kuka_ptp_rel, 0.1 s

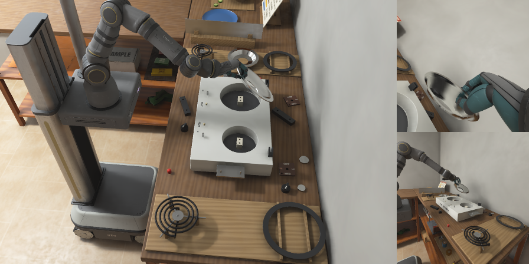R joints -19 21 -37 105 -69 -41 64, 618 -6 260, 53 20 -82, 77 29 57, 0, tips 13 36 101, 18 46 105, 3 47 105. Torso joints 569. Base. Camera 573 -1089 1140, -7 67 -74, 99 10 0

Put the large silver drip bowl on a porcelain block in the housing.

PTP_REL {A1 0.34, A2 1.96, A3 0.58, A4 -1.52, A5 -0.84, A6 -3.38, A7 -0.09}
